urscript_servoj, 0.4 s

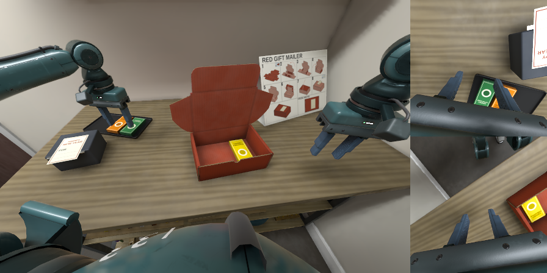R joints 121 56 -106 115 110 -91 58, 395 -230 145, 1 1 -100, 1 100 1, 40. L joints 113 71 -104 100 99 -97 31, 432 392 113, 0 -1 -100, -6 100 -1, 64. Torso joints 266. Base. Head 12 42. Camera 111 18 400, 73 16 -67, 21 -98 0
servoj([2.1202, 0.9711, -1.8514, 2.0081, 1.9179, -1.5915, 1.0085]) # right
rq_move(162) # right
servoj([1.9733, 1.2462, -1.8096, 1.7386, 1.7321, -1.6852, 0.5472]) # left
rq_move(107) # left
set_torso([0.266])
set_base([0.000, 0.000, 0.0000])
set_head([0.2109, 0.7339])

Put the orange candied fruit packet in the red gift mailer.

servoj([1.8452, 1.0892, -1.8194, 1.1777, 1.6925, -1.6082, 0.0493]) # left
set_base([0.000, 0.000, 0.0001])
set_head([0.2103, 0.7324])
